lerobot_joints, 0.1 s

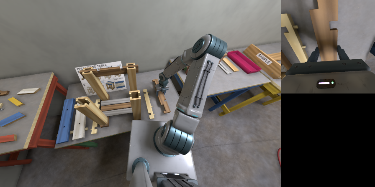R joints 22 50 25 117 -45 31 -156, 473 -13 58, -12 -3 -99, 25 -97 0, 59. Torso joints 482. Base. Camera -8 154 819, 53 3 -85, 5 -100 0
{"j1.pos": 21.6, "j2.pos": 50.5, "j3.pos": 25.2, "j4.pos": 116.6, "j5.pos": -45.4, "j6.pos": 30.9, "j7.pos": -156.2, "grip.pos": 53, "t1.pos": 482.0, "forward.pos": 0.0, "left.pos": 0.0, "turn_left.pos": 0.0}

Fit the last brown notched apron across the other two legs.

{"j1.pos": 22.5, "j2.pos": 49.3, "j3.pos": 26.3, "j4.pos": 116.9, "j5.pos": -44.5, "j6.pos": 32.0, "j7.pos": -157.0, "grip.pos": 44, "t1.pos": 481.9, "forward.pos": 0.0, "left.pos": 0.0, "turn_left.pos": 0.0}
